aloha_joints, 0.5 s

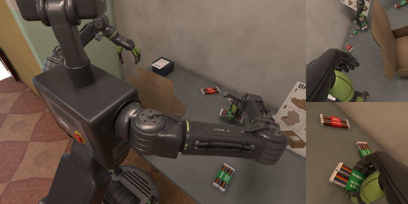R joints 81 58 -100 78 90 -35 11, 583 -343 54, -5 12 -99, 98 19 -2, 45, tips 15 16 124, 21 76 125, 4 76 125, -13 77 121, -27 73 109. L joints 50 57 -23 124 94 -86 -6, 391 193 266, 4 -8 -100, -48 87 -9, 62, tips 15 -8 125, 21 -85 126, 4 -85 125, -13 -86 122, -27 -88 109. Torso joints 396. Base. Camera -176 -403 759, 57 44 -70, 61 -79 0
[0.875, 0.999, -0.397, 2.156, 1.639, -1.493, -0.102, 0.64, 0.015, -0.008, 0.125, 0.021, -0.085, 0.126, 0.004, -0.085, 0.125, -0.013, -0.086, 0.122, -0.027, -0.088, 0.109, 1.413, 1.012, -1.749, 1.353, 1.567, -0.611, 0.200, 0.47, 0.015, 0.016, 0.124, 0.021, 0.076, 0.125, 0.004, 0.076, 0.125, -0.013, 0.077, 0.121, -0.027, 0.073, 0.109, 0.396, 0.000, 0.000, 0.000]

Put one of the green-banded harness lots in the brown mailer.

[0.875, 0.998, -0.397, 2.154, 1.638, -1.493, -0.104, 0.64, 0.015, -0.008, 0.125, 0.021, -0.086, 0.126, 0.004, -0.085, 0.125, -0.013, -0.086, 0.122, -0.028, -0.088, 0.109, 1.417, 1.399, -1.622, 1.633, 1.834, -0.785, -0.301, 0.32, 0.015, 0.030, 0.122, 0.021, 0.068, 0.124, 0.004, 0.072, 0.124, -0.013, 0.075, 0.121, -0.028, 0.074, 0.109, 0.396, 0.000, 0.000, 0.000]
